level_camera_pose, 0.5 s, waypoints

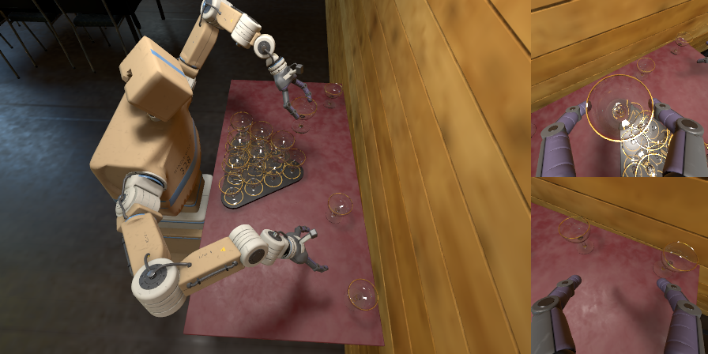R 157 825 276, 63 74 23, 34 0 -94, 112, tips 0 -65 146, 0 64 147. L 133 658 732, 57 74 -36, -53 0 -85, 83, tips 0 50 146, 0 -49 147. Base. Camera 1009, 0 84 55, 100 0 0
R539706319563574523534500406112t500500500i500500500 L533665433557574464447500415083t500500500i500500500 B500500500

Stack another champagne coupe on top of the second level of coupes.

R562714300573568507509500400113 L514663427557574463446500416068t500486500i500520499
